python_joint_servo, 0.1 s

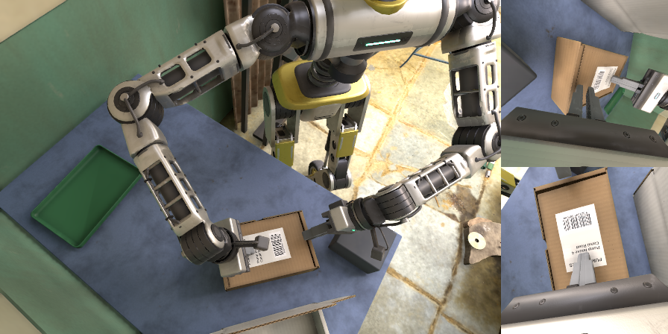R joints 49 73 -62 96 102 -72 -76, 404 -328 84, 0 42 -91, 100 2 0, 0. L joints 55 7 -75 86 69 -53 70, 399 -177 98, 1 -71 -70, 2 -70 71, 8. Torso joints 419. Base. Camera 525 -373 802, -42 12 -90, 21 98 3
right.servo_j([0.855, 1.269, -1.089, 1.671, 1.783, -1.251, -1.331])
right.gripper.move(0.000)
left.servo_j([0.957, 0.125, -1.308, 1.510, 1.207, -0.927, 1.215])
left.gripper.move(0.008)
torso.move(0.419)
base.move(0.000, 0.000, 0.000)

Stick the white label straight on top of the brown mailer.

right.servo_j([0.851, 1.263, -1.093, 1.667, 1.778, -1.247, -1.329])
left.servo_j([0.938, 0.127, -1.314, 1.498, 1.192, -0.909, 1.209])
left.gripper.move(0.009)
